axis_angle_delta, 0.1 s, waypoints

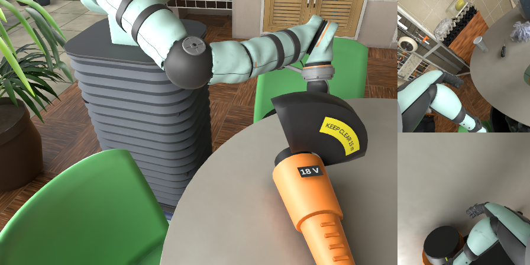R 522 -278 88, -23 -83 -51, 62 28 -73, 81, tips 13 -18 99, 18 97 99, 3 98 101. L 544 -22 360, 0 0 -100, -100 0 0, 81, tips 13 10 103, 18 -89 104, 3 -90 105. Camera 503 -819 529, -30 71 -64, 94 33 -7

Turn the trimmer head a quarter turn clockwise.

right position: 0.0 0.0 0.0; rotation: 0.25 -0.48 -0.84 0.4; thumb: 0.0 0.0 0.0; index: 0.0 0.0 0.0; middle: 0.0 0.0 0.0
left position: 0.0 0.0 0.0
